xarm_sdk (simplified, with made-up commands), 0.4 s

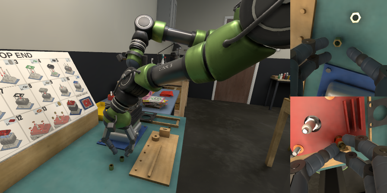R 509 -82 216, 5 -12 -99, -2 -99 12, 0, tips 0 -7 143, 12 13 147, -12 -2 142. L 481 84 38, -12 2 -99, 96 25 -11, 24, tips 0 21 145, 12 -23 147, -12 -17 145. Base. Camera 252 468 354, 35 -90 -27, -93 -37 4
right.set_servo_cartesian([509.4, -81.7, 216.0, 173.3, -3.2, -0.9])
right.set_gripper_position(0)
right.move_thumb(0.0, -6.8, 142.9)
right.move_index(11.5, 13.4, 147.2)
right.move_middle(-11.5, -2.4, 141.9)
left.set_servo_cartesian([480.5, 84.4, 37.8, -173.5, -3.0, 104.3])
left.set_gripper_position(159)
left.move_thumb(0.0, 20.6, 144.9)
left.move_index(11.5, -22.8, 147.1)
left.move_middle(-11.5, -17.4, 145.3)
base.move(0.0, 0.0, 0.0)

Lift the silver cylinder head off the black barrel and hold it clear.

right.set_servo_cartesian([508.0, -84.8, 221.2, 173.7, -2.9, 20.5])
right.move_thumb(0.0, 16.0, 129.0)
right.move_index(11.5, -14.6, 132.2)
right.move_middle(-11.5, -13.6, 135.1)
left.set_servo_cartesian([480.7, 83.5, 73.6, -173.4, -3.0, 103.8])
left.set_gripper_position(723)
left.move_thumb(0.0, 65.5, 145.8)
left.move_index(11.5, -64.7, 146.9)
left.move_middle(-11.5, -64.1, 147.0)
base.move(0.0, -0.1, 0.0)
